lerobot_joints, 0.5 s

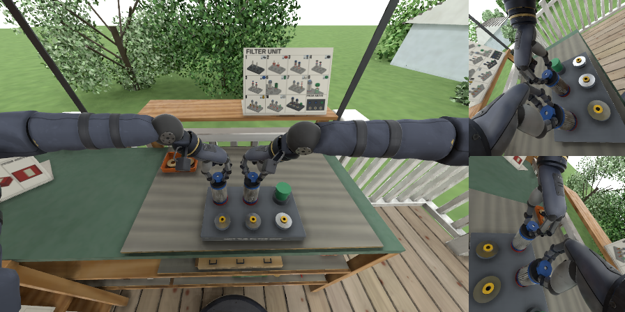R joints 108 40 -107 118 80 -46 34, 474 -41 1017, 0 0 -100, 63 78 0, 26, tips 14 27 124, 23 68 125, 9 67 125, -10 40 58, -21 40 53. L joints 110 46 -110 117 99 -42 1, 464 75 1017, 0 0 -100, -40 92 0, 22, tips 19 -27 124, 26 -64 125, 0 -65 125, -10 -41 58, -21 -40 53. Torso joints 691. Base. Head 3 42. Camera 133 4 1410, 74 4 -67, 5 -100 0
{"right_j1.pos": 108.0, "right_j2.pos": 39.9, "right_j3.pos": -107.2, "right_j4.pos": 118.4, "right_j5.pos": 79.5, "right_j6.pos": -46.0, "right_j7.pos": 34.4, "right_grip.pos": 27, "right_thumb_x.pos": 13.5, "right_thumb_y.pos": 26.5, "right_thumb_z.pos": 123.9, "right_index_x.pos": 23.1, "right_index_y.pos": 67.8, "right_index_z.pos": 125.1, "right_middle_x.pos": 8.8, "right_middle_y.pos": 67.2, "right_middle_z.pos": 125.0, "right_ring_x.pos": -9.7, "right_ring_y.pos": 40.4, "right_ring_z.pos": 57.9, "right_little_x.pos": -21.4, "right_little_y.pos": 40.4, "right_little_z.pos": 52.9, "left_j1.pos": 109.7, "left_j2.pos": 46.2, "left_j3.pos": -110.0, "left_j4.pos": 116.7, "left_j5.pos": 99.2, "left_j6.pos": -42.3, "left_j7.pos": 0.9, "left_grip.pos": 23, "left_thumb_x.pos": 19.4, "left_thumb_y.pos": -27.2, "left_thumb_z.pos": 123.9, "left_index_x.pos": 26.2, "left_index_y.pos": -63.6, "left_index_z.pos": 124.6, "left_middle_x.pos": -0.2, "left_middle_y.pos": -65.0, "left_middle_z.pos": 124.8, "left_ring_x.pos": -9.6, "left_ring_y.pos": -40.7, "left_ring_z.pos": 58.1, "left_little_x.pos": -21.3, "left_little_y.pos": -40.2, "left_little_z.pos": 52.8, "t1.pos": 691.4, "forward.pos": 0.0, "left.pos": 0.0, "turn_left.pos": 0.0, "pan.pos": 2.9, "tilt.pos": 41.9}

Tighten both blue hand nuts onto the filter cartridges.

{"right_j1.pos": 110.4, "right_j2.pos": 25.8, "right_j3.pos": -106.7, "right_j4.pos": 121.9, "right_j5.pos": 64.3, "right_j6.pos": -79.6, "right_j7.pos": 102.8, "right_grip.pos": 11, "right_thumb_x.pos": 22.6, "right_thumb_y.pos": 69.8, "right_thumb_z.pos": 101.9, "right_index_x.pos": 20.1, "right_index_y.pos": 41.7, "right_index_z.pos": 116.1, "right_middle_x.pos": 5.4, "right_middle_y.pos": 44.2, "right_middle_z.pos": 114.4, "right_ring_x.pos": -9.7, "right_ring_y.pos": 41.3, "right_ring_z.pos": 56.6, "right_little_x.pos": -21.2, "right_little_y.pos": 40.9, "right_little_z.pos": 51.5, "left_j1.pos": 88.8, "left_j2.pos": 36.6, "left_j3.pos": -84.8, "left_j4.pos": 93.9, "left_j5.pos": 122.3, "left_j6.pos": -77.7, "left_j7.pos": -64.7, "left_grip.pos": 8, "left_thumb_x.pos": 14.6, "left_thumb_y.pos": -66.1, "left_thumb_z.pos": 105.5, "left_index_x.pos": 20.9, "left_index_y.pos": -45.8, "left_index_z.pos": 117.7, "left_middle_x.pos": 4.7, "left_middle_y.pos": -43.2, "left_middle_z.pos": 114.2, "left_ring_x.pos": -10.1, "left_ring_y.pos": -41.6, "left_ring_z.pos": 56.8, "left_little_x.pos": -21.5, "left_little_y.pos": -41.7, "left_little_z.pos": 51.1, "t1.pos": 691.4, "forward.pos": 0.0, "left.pos": 0.0, "turn_left.pos": 0.0, "pan.pos": 2.9, "tilt.pos": 41.9}
